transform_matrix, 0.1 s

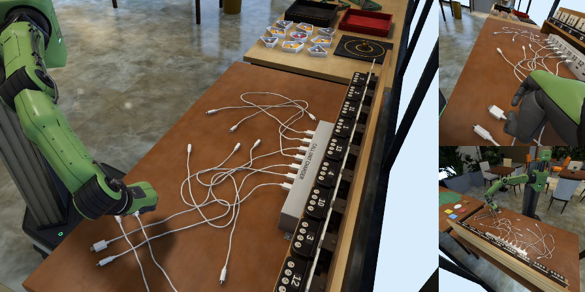R 309 -628 845, -17 26 -95, 89 45 -4, 3, tips 17 33 106, 18 60 108, 7 44 74, -10 40 66. Base. Camera 371 -1220 1536, 19 73 -65, 97 -25 1
matrix: -0.420 0.891 -0.173 0.309 0.852 0.453 0.262 -0.628 0.311 -0.037 -0.950 0.845; gripper: 0.003; thumb: 0.017 0.033 0.106; index: 0.018 0.060 0.108; middle: 0.007 0.044 0.074; ring: -0.010 0.040 0.066
base: 0.000 0.000 0.000

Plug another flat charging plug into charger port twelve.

matrix: -0.374 0.909 -0.186 0.305 0.858 0.415 0.302 -0.614 0.352 -0.047 -0.935 0.825; gripper: 0.014; thumb: 0.017 0.026 0.107; index: 0.017 0.067 0.108; ring: -0.010 0.040 0.065
